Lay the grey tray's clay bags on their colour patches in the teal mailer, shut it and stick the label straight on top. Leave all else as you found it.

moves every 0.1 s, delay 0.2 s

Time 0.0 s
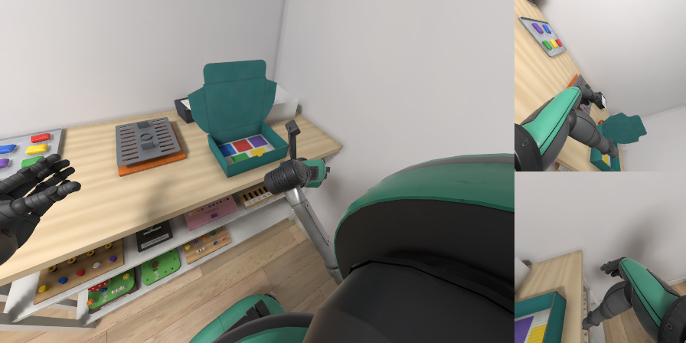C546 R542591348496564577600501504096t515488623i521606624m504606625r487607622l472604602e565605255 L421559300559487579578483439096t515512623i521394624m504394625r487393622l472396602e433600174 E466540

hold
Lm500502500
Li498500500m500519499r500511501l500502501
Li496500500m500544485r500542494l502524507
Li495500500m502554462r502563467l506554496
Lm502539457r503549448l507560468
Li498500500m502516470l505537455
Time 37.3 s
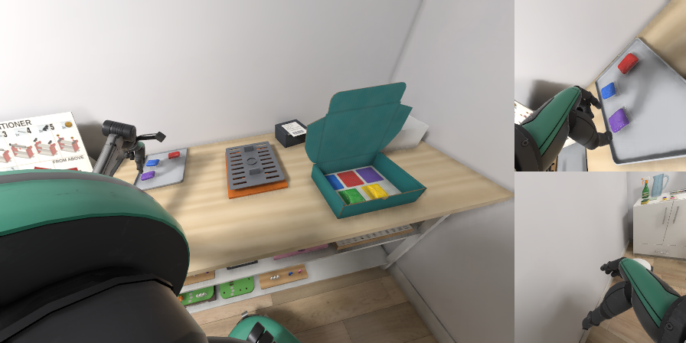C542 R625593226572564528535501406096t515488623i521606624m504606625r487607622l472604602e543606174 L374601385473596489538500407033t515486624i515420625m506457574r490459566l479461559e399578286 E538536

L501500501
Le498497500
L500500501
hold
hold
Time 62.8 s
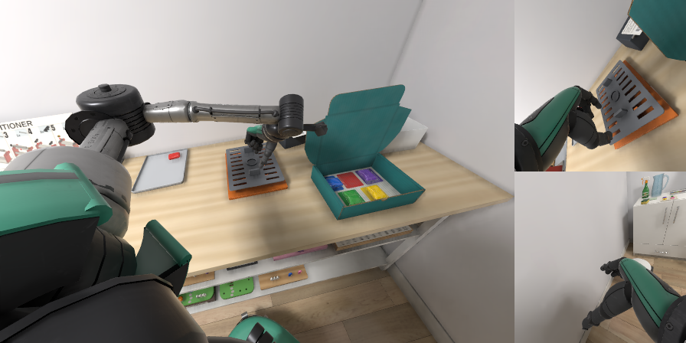C542 R626594226572564528535501406096t515488623i521606624m504606625r487607622l472604602e543606174 L492583362467594502521509403033t515486624i515420626m506456574r490460566l479461560e431530331 E538536

L450508524499500500500
L451509525
L452509526499500500500
L452509526499500500500
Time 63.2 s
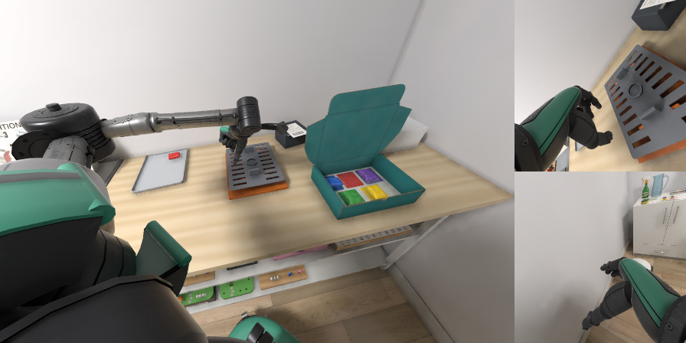C542 R625594226572564528535501406096t515488623i521606624m504606625r487607622l472604602e543606174 L470586371466594500521508403033t515486624i515420626m506456574r490460566l479461560e412534322 E538536

L453510527
L453510528499500499500e482507481
L453510528e487506484
L454511529499500499500e491505488
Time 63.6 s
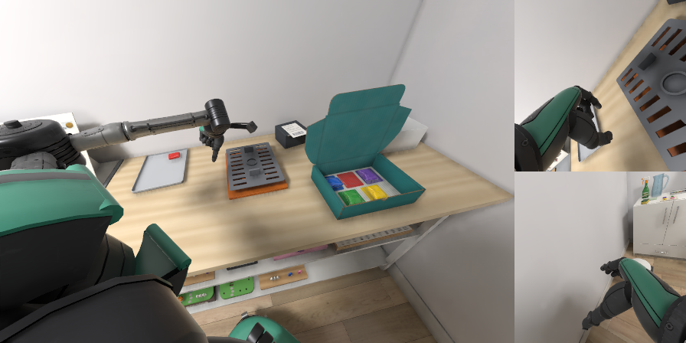C542 R625593226572564528535501406096t515488623i521606624m504606625r487607622l472604602e543606174 L450590383466594499521506402033t515486624i515420626m506456574r490460566l479461560e401536312 E538536

L454510529e494502492
L454511529499500499500e496501494
L453510529499499499500e499500499
L454510529e502500502
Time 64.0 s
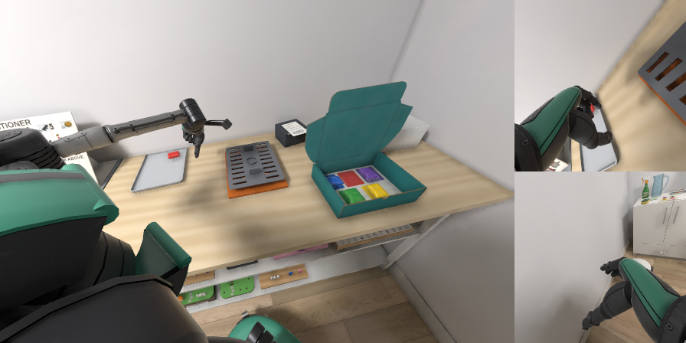C542 R625592226572564528535501406096t515488623i521606624m504606625r487607622l472604602e543606174 L429594395467594496521504402033t515486624i515420626m506456574r490460566l479461560e397537307 E538536

L454510530500499499500e505500506
L454509530500499498500
L454507529500499498500
L456506528500499499500
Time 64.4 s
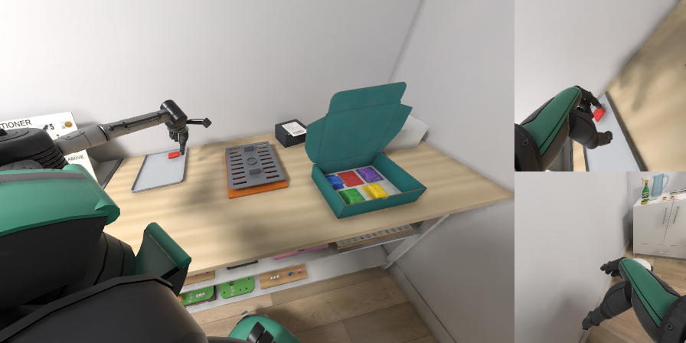C542 R625593226572564528535501406096t515488623i521606624m504606625r487607622l472604602e543606174 L409598407469595494523501403033t515486624i515420626m506456574r490460566l479461560e398537308 E538536

L464504523500499499500
L475502516500499499500
L487500509
hold
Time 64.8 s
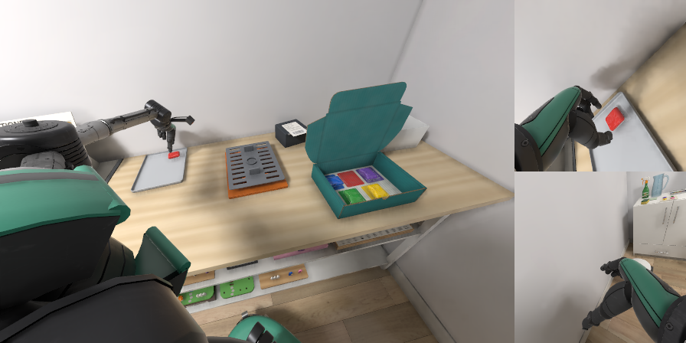C542 R625593226572564528535501406096t515488623i521606624m504606625r487607622l472604602e543606174 L391601417471595492524499403033t515486624i515420626m506456574r490460566l479461560e403537314 E538536

L501500501501500500500
hold
L501500500
L501501500
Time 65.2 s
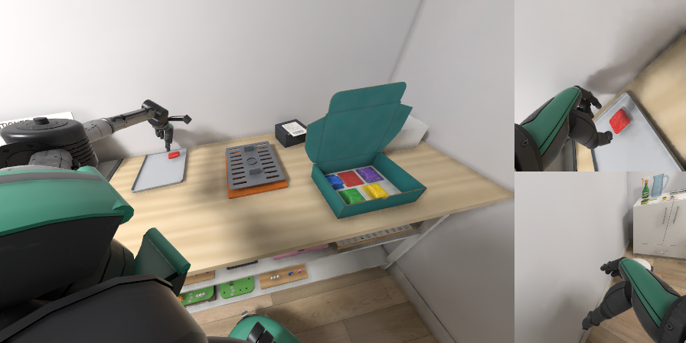C542 R625593226572564528535501406096t515488623i521606624m504606625r487607622l472604602e543606174 L389601419472596493525500403033t515486624i515420626m506456574r490460566l479461560e405537316 E538536

L500512500
L499523500
L499527500
L499524500500499500500
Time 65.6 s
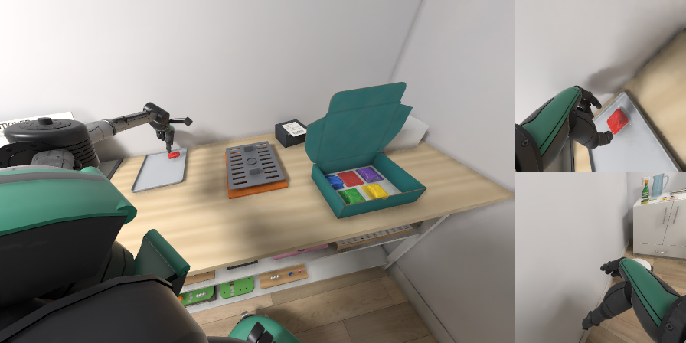C542 R625593226572564528535501406096t515488623i521606624m504606625r487607622l472604602e543606174 L390604419472596493524500403033t515486624i515420626m506456574r490460566l479461560e406538316 E538536

L500514500
hold
hold
hold
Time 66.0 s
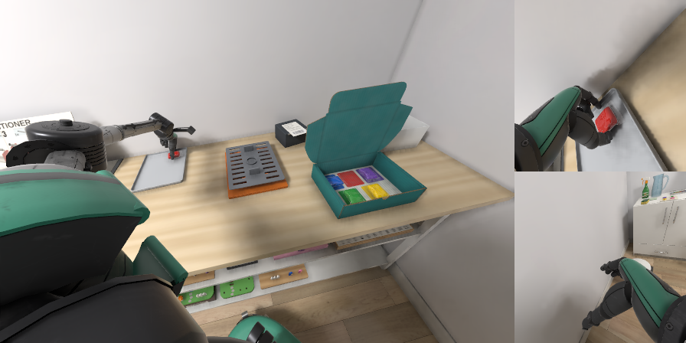C542 R625593226572564528535501406096t515488623i521606624m504606625r487607622l472604602e543606174 L389613419472596493525500403033t515486624i515420626m506456574r490460566l479461560e409540319 E538536

L500500500t500495500i500503500
Lt500493500i500509500
Li500507500
Lt500496500i500505500
Lt500496500i500504500
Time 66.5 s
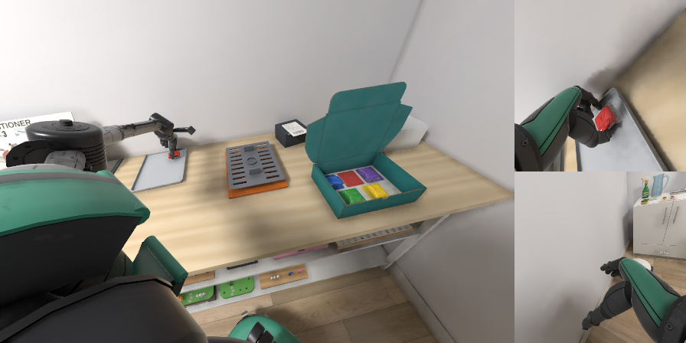C542 R625593226572564528535501406096t515488623i521606624m504606625r487607622l472604602e543606174 L389613419472596493525500403024t515480624i515427626m506456574r490460566l479461560e409540319 E538536

Lt500498499
Lt500493499i500508499m500500499r500499499l500500499
Lt501489498i501513497m500500497r500500497l500500497
L501497500t501488498i501513497m500500497l501500497
L503485499501501501500i501510498m500500497r500500497
L507474497501502502500t501493499i501506499m500500497r500500497l501499498
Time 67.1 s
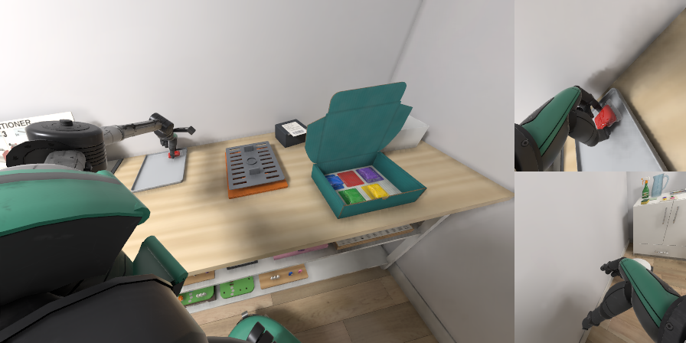C542 R625593226572564528535501406096t515488623i521606624m504606625r487607622l472604602e543606174 L389613419472596493525500403016t515476624i515433625m506456572r490460564l479461558e408540318 E538536

L522472490503506505500t500496499i500504499m500500497l500500498
L539476484506510509500t500497500i500503500m500500497r500500497l500500498
L548479480508512510500t500498500i500502500r499499499l500499499
L551482478507512510500m500500501l500499500
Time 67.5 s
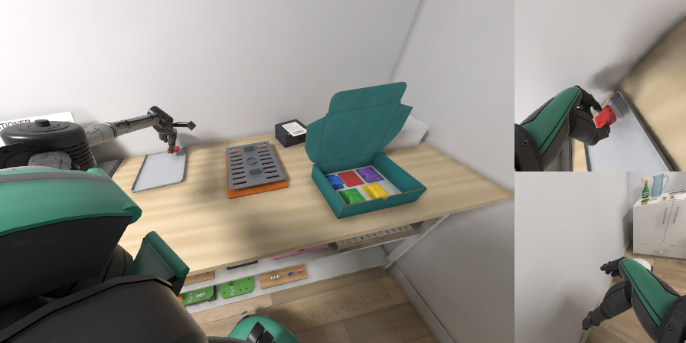C542 R625593226572564528535501406096t515488623i521606624m504606625r487607622l472604602e543606174 L394604418468595496521503402015t515475624i516434625m506456568r491460561l479460555e403538314 E538536

L550486476505512510500m500500502r500499502l500500501
L550487475504512510500m500500503l500501502
L549488474503512509500t500498500i500502500m500500503r500500502l500501502
L549488473502512508500m500500503r500500502l500500502
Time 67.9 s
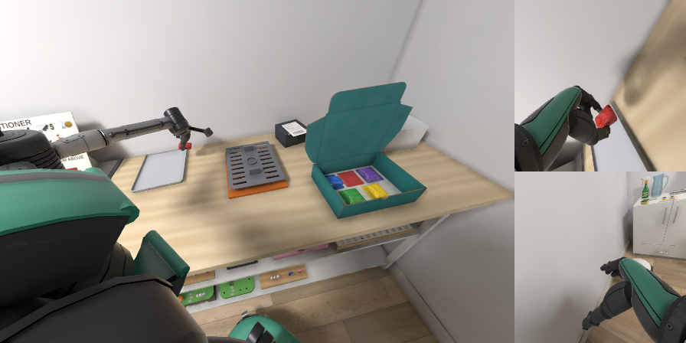C542 R625593226572564528535501406096t515488623i521606624m504606625r487607622l472604602e543606174 L416595408453587515500517401016t515476624i515433626m506457568r490459561l479460555e395537305 E538536

L548490472500512508500
L548490472500511507500r500500502l501500501
L548491471499511507500m500500501
L548492471498511507500l500500501
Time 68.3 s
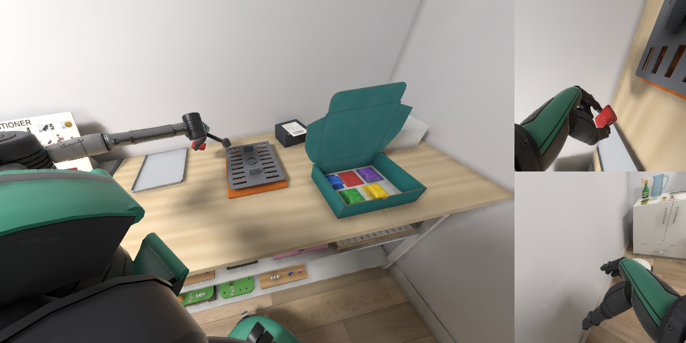C542 R625593226572564528535501406096t515488623i521606624m504606625r487607622l472604602e543606174 L434590398447581525483519403016t515476625i515433626m506457571r490459563l478460557e395537305 E538536

L548493471498511506500m500500501
L547494471497511505500
L547494472497511505500
L547495472496511505500
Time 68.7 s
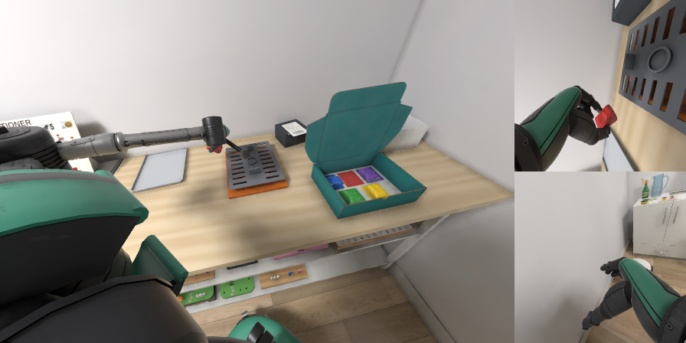C542 R625593226572564528535501406096t515488623i521606624m504606625r487607622l472604602e543606174 L457586385444575534464515408016t515476625i515433626m506457572r490459564l478460558e400537311 E538536

L547495473496511504500e523498522
L548496473495511503500m500500501e528494523
L548495475495511503500e532494523
L548497475495511503500
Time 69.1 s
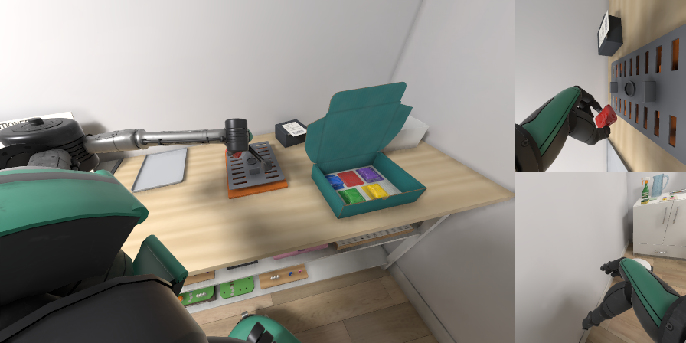C542 R625593226572564528535501406096t515488623i521606624m504606625r487607622l472604602e543606174 L475584375445574539450508414016t515476625i515433626m507457572r490459564l478460558e406537317 E538536

L549499476494511502500
L550500478493511501500
L550500480493511501500
L550501482493511500500e537496514
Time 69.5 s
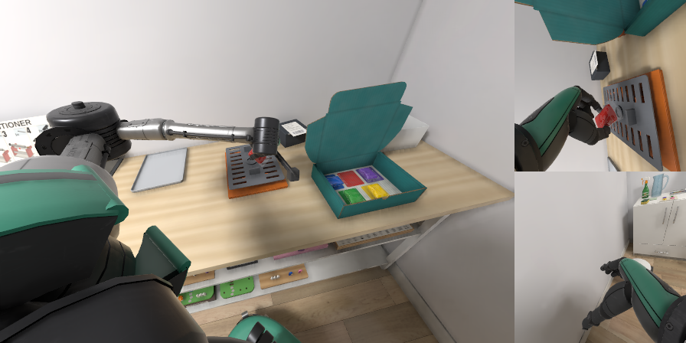C542 R625593226572564528535501406096t515488623i521606624m504606625r487607622l472604602e543606174 L496583364449575542436500423016t515476625i515433626m507457573r490459564l478460558e421535326 E538536

L551502485493512499500e537496511
L552503487492512498500e537498508
L553504491492512497500e534501506
L552506495492513496500e532502504
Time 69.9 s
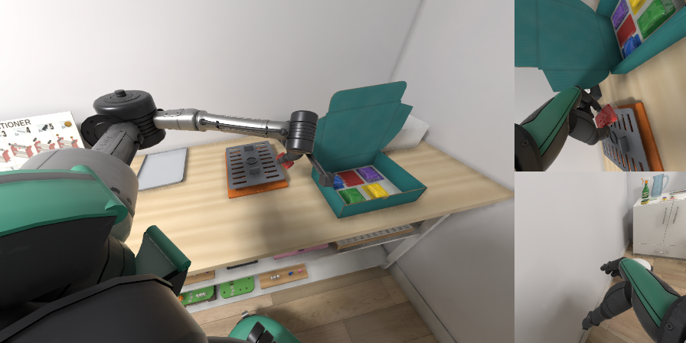C542 R625592226572564528535501406096t515488623i521606624m504606625r487607622l472604602e543606174 L518583356455579542424492435016t515476625i515433626m507457573r490459564l478460558e437533333 E538536

L552508499492513495500
L552508504492513493500
L551510509491513492500
L549511514492513492500
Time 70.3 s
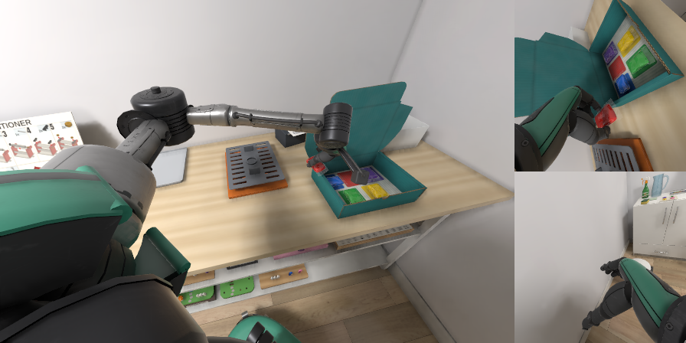C542 R625593226572564528535501406096t515488623i521606624m504606625r487607622l472604602e543606174 L541586353466585540413488451016t515476625i515433626m507457573r490459564l478460558e452534335 E538536

L547512519492512491500
L544512522493511490500e524510496
L535510520495509491500
L524507515497507493500
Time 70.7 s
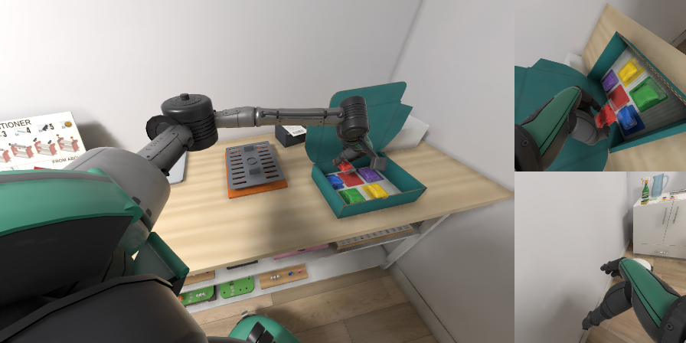C542 R625592226572564528535501406096t515488623i521606624m504606625r487607622l472604602e543606174 L563591358482593533405492469016t515476625i515433626m507457573r490459564l478460558e464539334 E538536

L511504509
L503501505500501498500
hold
hold
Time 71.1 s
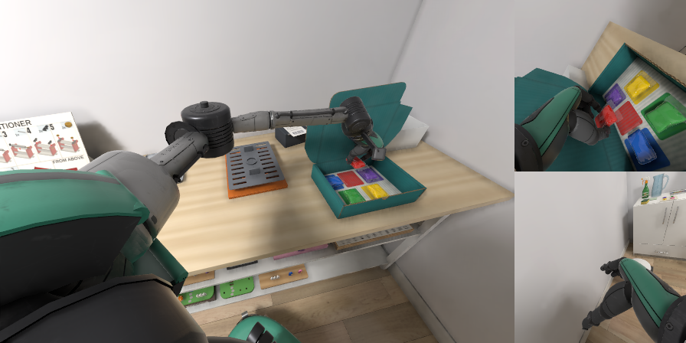C542 R625593226572564528535501406096t515488623i521606624m504606625r487607622l472604602e543606174 L575594364493596529402499479016t515476625i515433626m507457573r490459564l478460558e471542332 E538536

L500511499
L501523499
L501531499
L501531499
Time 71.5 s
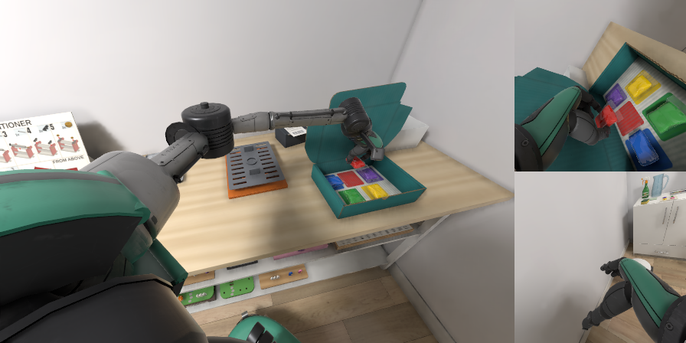C542 R625593226572564528535501406096t515488623i521606624m504606625r487607622l472604602e543606174 L575596364494596529402500479016t515476625i515433626m507457573r490459564l478460558e471543332 E538536

L501528499
L501522499e504507498
L501512499
L501503499
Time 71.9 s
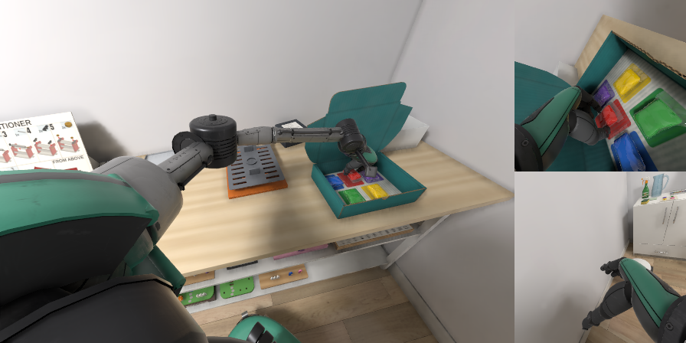C542 R625593226572564528535501406096t515488623i521606624m504606625r487607622l472604602e543606174 L576609364494596529402500479016t515476625i515433626m507457573r490459564l478460558e473549331 E538536

hold
hold
Lr500500501
Lt500501500i500499500l501500501
Lt500506500i500492500m500500501
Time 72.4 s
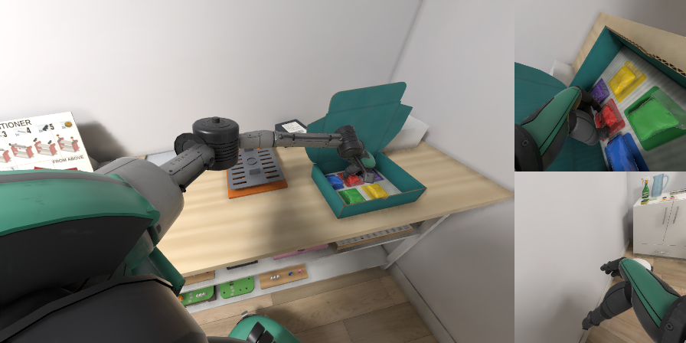C542 R625593226572564528535501406096t515488623i521606624m504606625r487607622l472604602e543606174 L576612364494596529402500479016t515476625i515433626m507457573r490459565l478460558e474549331 E538536

Lt500510500i500488500
Lr500501501
Li500494499
Lt500502500
hold
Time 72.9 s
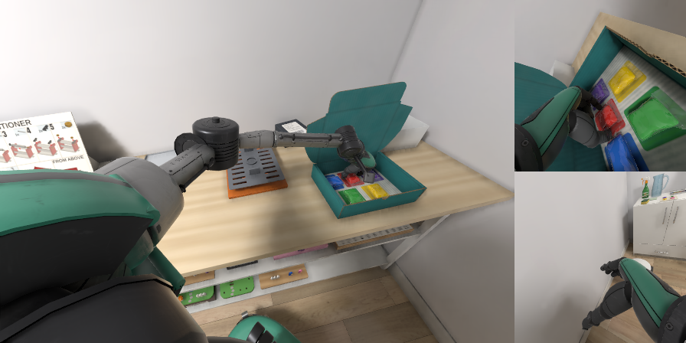C542 R625593226572564528535501406096t515488623i521606624m504606625r487607622l472604602e543606174 L576612364494596529402500479030t515484625i515422626m507457574r490460566l479460559e474549331 E538536

L500497500l500501500
L500488500
L499476499
L494467493
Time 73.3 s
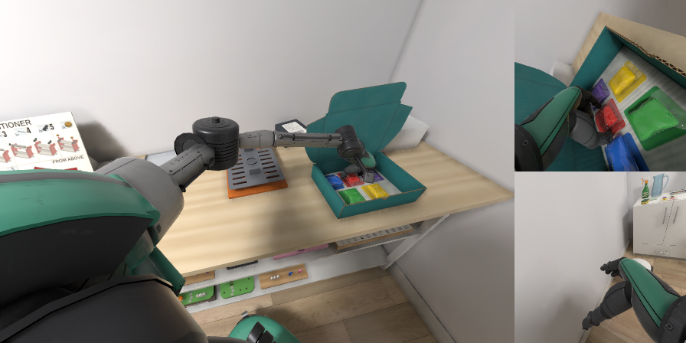C542 R625593226572564528535501406096t515488623i521606624m504606625r487607622l472604602e543606174 L576612364494596529402500479033t515486625i515419625m507457574r490460566l479461559e474549331 E538536

L488464486
L481470476e476486506
L475479468e472487506
L472485464
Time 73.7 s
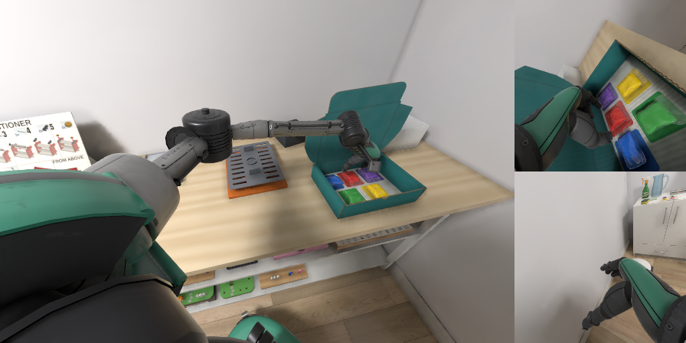C542 R625593226572564528535501406096t515488623i521606624m504606625r487607622l472604602e543606174 L572598360494595529402501479033t515486625i515419625m507457574r490460566l479461559e466543333 E538536

L471487464
L472486465
L474487466
L479490473
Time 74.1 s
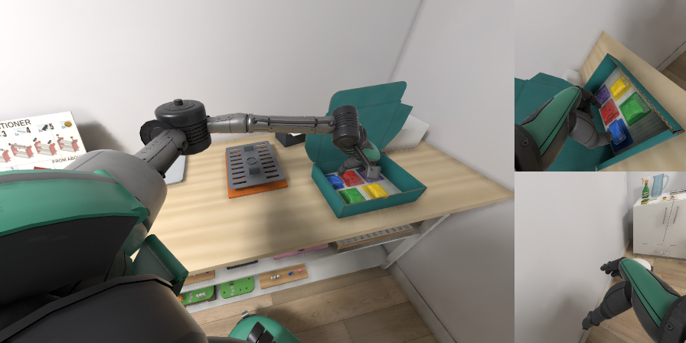C542 R625592226572564528535501406096t515488623i521606624m504606625r487607622l472604602e543606174 L562591346495595530402501479033t515486625i515419625m507457574r490460566l479461559e457540334 E538536

L485493481e491494499
L492497490
hold
hold
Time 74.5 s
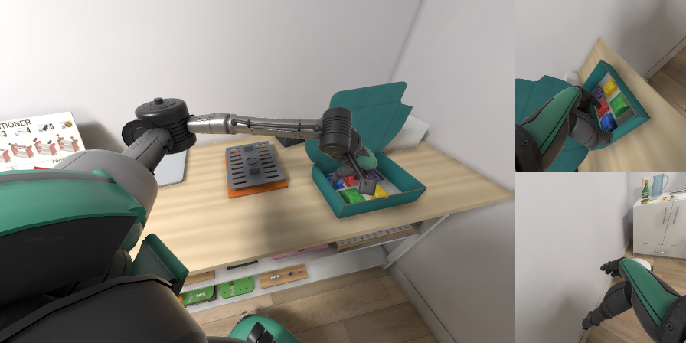C542 R625593226572564528535501406096t515488623i521606624m504606625r487607622l472604602e543606174 L553587335494595530402501479033t515486625i515419625m507457574r490460566l479461559e449538334 E538536

hold
hold
B502494507
B506483519
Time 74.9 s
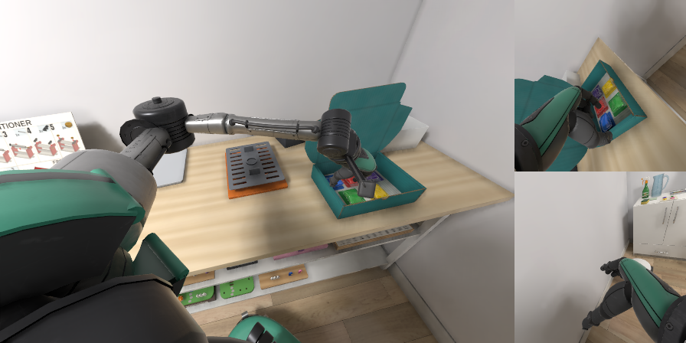C542 R625593226572564528535501406096t515488623i521606624m504606625r487607622l472604602e543606174 L553587334494595529402500479033t515486625i515419625m507457574r490460566l479461559e449539334 E538536

B511471532
B515461544
B519452555
B522446563
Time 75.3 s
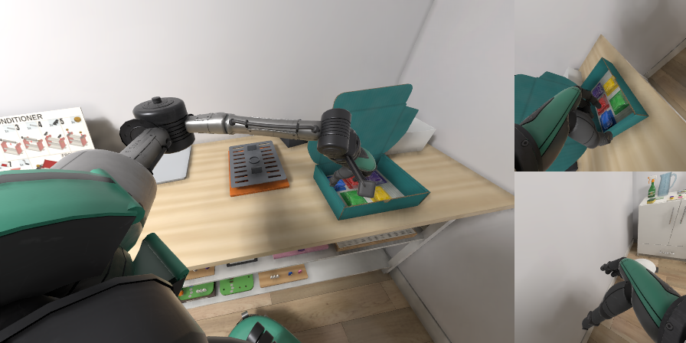C542 R626592226572563528535501406096t515488623i521606624m504606625r487607622l472604602e545606174 L553587334494596529402501479033t515486625i515419625m507457574r490460566l479461559e450539334 E538536

B524442569
B525440571
B524441570
B523444566
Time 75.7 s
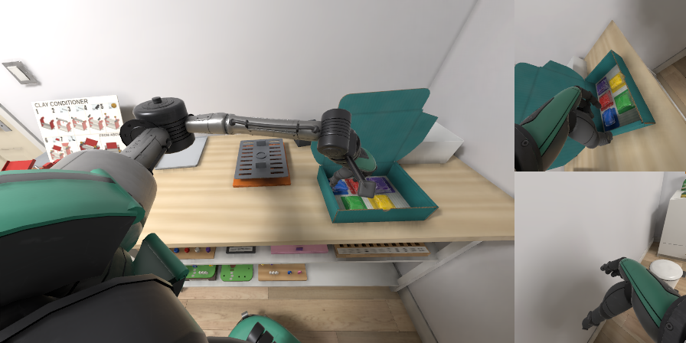C542 R625593226572564528535501406096t515488623i521606624m504606625r487607622l472604602e544606174 L553587334494595529402500479033t515486625i515419625m507457574r490460566l479461559e449539335 E538536

B520449559
B517457550
B513467539
B508478525
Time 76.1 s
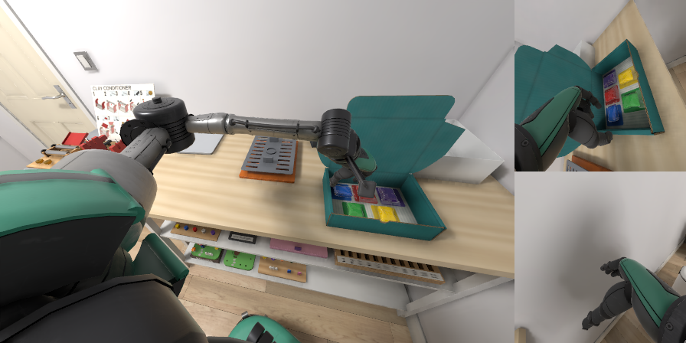C542 R625593226572564528535501406096t515488623i521606624m504606625r487607622l472604602e543606175 L553587334494595529402500479033t515486625i515419625m507457574r490460566l479461559e449539335 E538536

B503490511
hold
hold
hold
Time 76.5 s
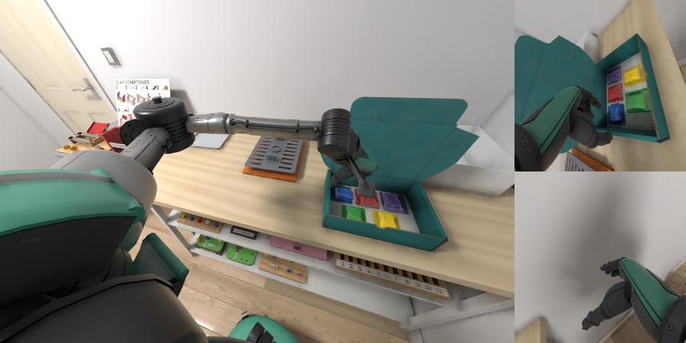C542 R625593226572564528535501406096t515488623i521606624m504606625r487607622l472604602e542606175 L553587334494595529402500479033t515486625i515419625m507457574r490460566l479461559e448539335 E538536

hold
hold
hold
hold
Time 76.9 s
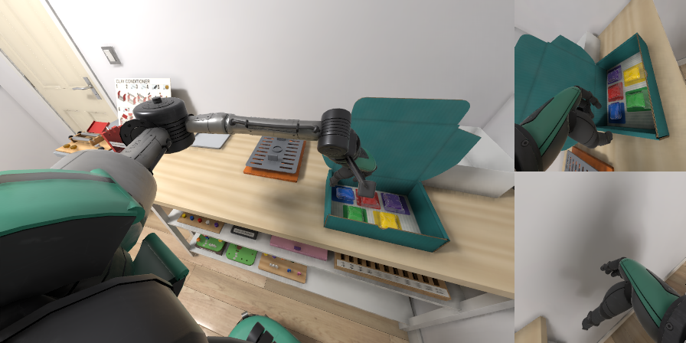C542 R625593226572564528535501406096t515488623i521606624m504606625r487607622l472604602e543606174 L553587334494595529402500479033t515486625i515419625m507457574r490460566l479461559e449539334 E538536

E499500
E485498
E457494
E422489
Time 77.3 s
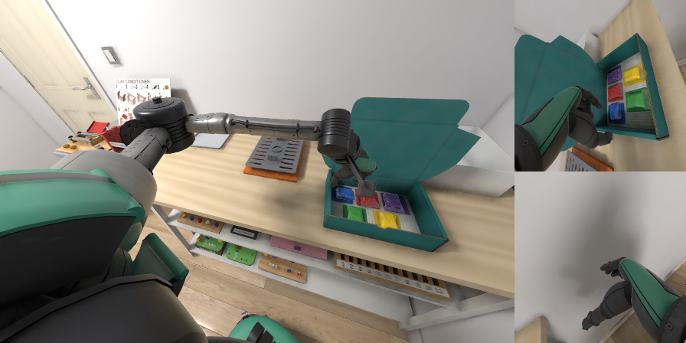C542 R625593226572564528535501406096t515488623i521606624m504606625r487607622l472604602e544606174 L553587334494595529402500479033t515486625i515419625m507457574r490460566l479461559e449539334 E538536

E393485
E378483
E380483
E400486
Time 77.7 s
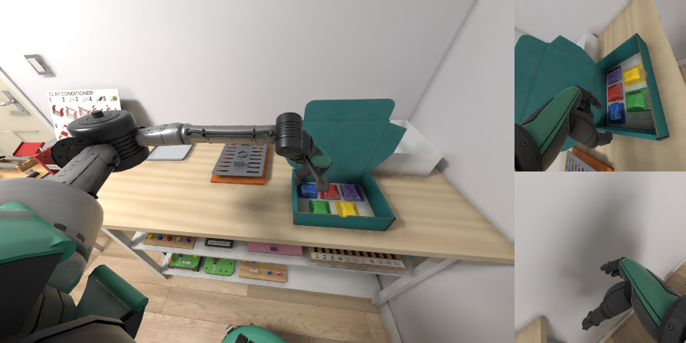C541 R622593258562564545558501419096t515488623i521606624m504606625r487607622l472604602e556607187 L524588344487595527411500455033t515486625i515419625m507457574r490460566l479461559e424539317 E523534

E435491
hold
hold
hold
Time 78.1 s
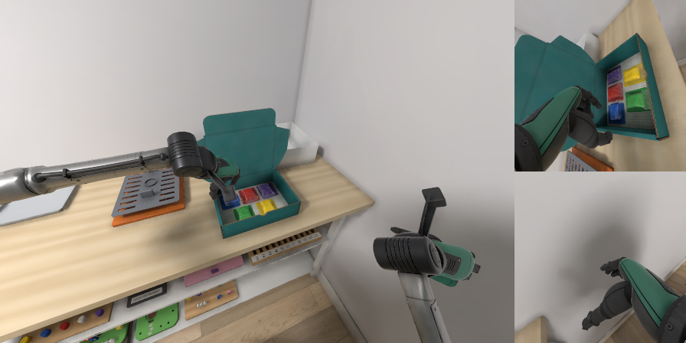C538 R597594308536564568588501452096t515488623i521606624m504606625r487607622l472604602e569608215 L472589343476595518439500421033t515486625i515419625m507457574r490460566l479461559e393540275 E497530

hold
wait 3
Lt500502500i500498501m499500503
Lt500509501i502490502m499498518
Lt500518500i505483501m498479540
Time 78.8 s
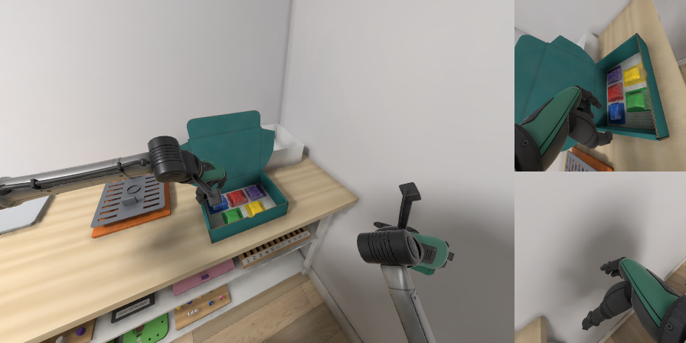C537 R594595312533564569590501456096t515488623i521606624m504606625r487607622l472604602e569608218 L467589342476595517443500418033t515486625i515419625m507457574r490460566l479461559e391540271 E494530

Lt501521498i507483499m500455543
Lt501516497i506486497m501446530
Li504492498m502462511
Lm501478501
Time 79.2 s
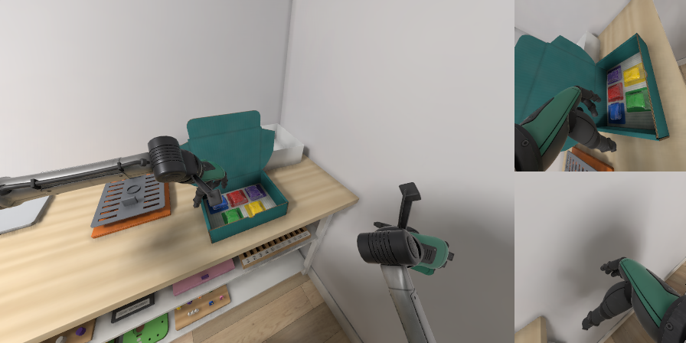C537 R594595312533564569590501456096t515488623i521606624m504606625r487607622l472604602e569608218 L467589342476595517443500418078t515506624i521400626m505426621r490460566l479461559e391540271 E494530

hold
hold
hold
hold
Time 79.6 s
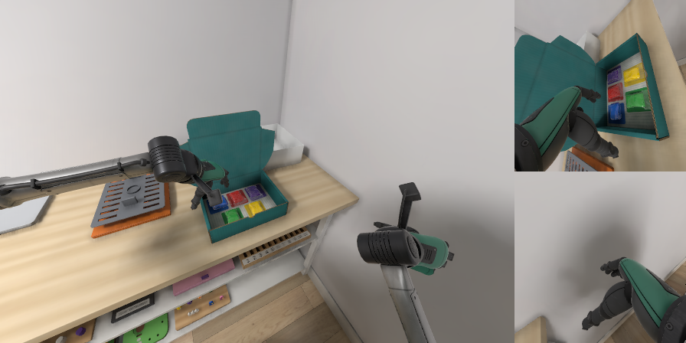C537 R594595312534564569590501456096t515488623i521606624m504606625r487607622l472604602e569608218 L467589342476595517443500418096t515512623i524394624m506394625r490460566l479461559e391540271 E494530

Rr500499500
Ri501500500m501500500r500482501l500495503
Ri502500500r501452490l503467506
Ri502500500m502500500r502439461l507440489
Rr502458450l507444459
Rl502473455
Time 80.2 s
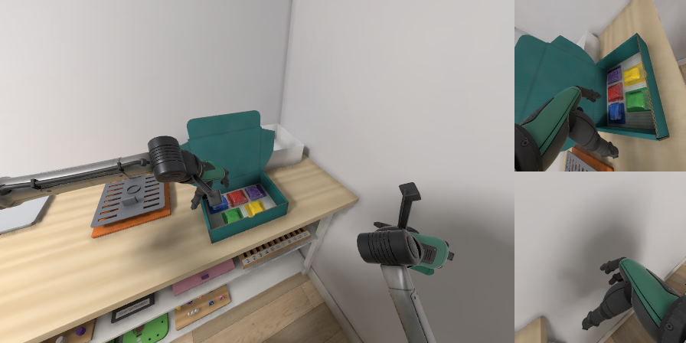C537 R594595312533564569590501456096t515488623i523605624m505606625r488555608l476566607e569608218 L467589342476595517443500418096t515512623i524394624m506394625r490460566l479461559e391540271 E494530

Rr501498482l501496474
hold
Rr500500495l500500496
Rr500500498l500501497
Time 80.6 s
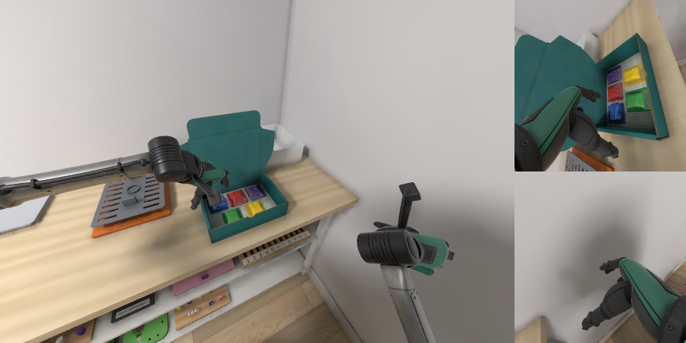C537 R594595312534564569590501456096t515488623i523606624m506606625r490540569l479539564e569608218 L467589342476595517443500418096t515512623i524394624m506394625r490460566l479461559e391540271 E494530

Rl500501497
Rl501500499
Lt500491502i500503501m500503500
L499500499501502498500t500485502i500508501m500509500
L499500497502505495500t500483501i500511501m500512500
L497501494502508491500t500488500i500512500m500512500
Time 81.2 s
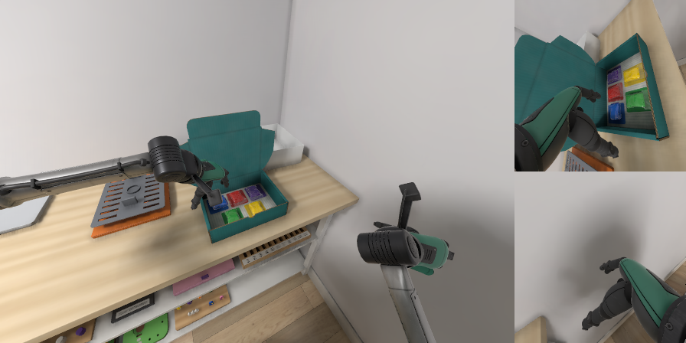C537 R594595312534564569590501456096t515488623i523606624m506606625r490540566l479539560e569608218 L467589342476595517443500418096t515510623i524395625m506394625r490460566l479461559e391540271 E494530

L496501492503510488500t499489500i500511500m500512500
L495500492504511487500t499487500i500511500m500512500
L495501491503513486500t500484500i500511500m500512500
L495502491503513486500i500511500m500512500
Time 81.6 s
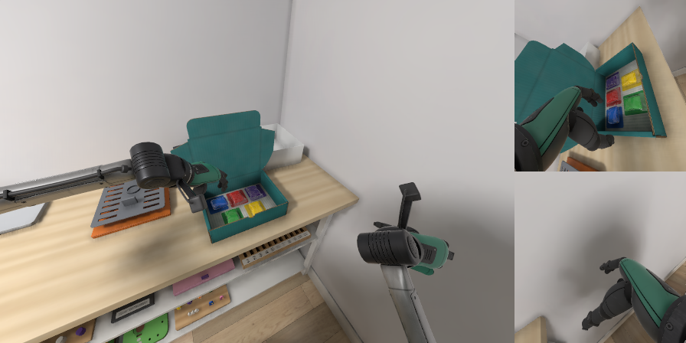C537 R594595312533564569590501456096t515488623i523606624m506606625r490540566l479539560e569608218 L466589339492597524434512426063t515490624i524412626m506412625r490460566l479461559e383543261 E494530

L494502491503513486500t500492500i500512500m500512500
L494504490502513486500t500498500i500512500m500511500
L494505491501513486500t500498500i500506500m500505500
L495507492500513486500t500500499m500501500
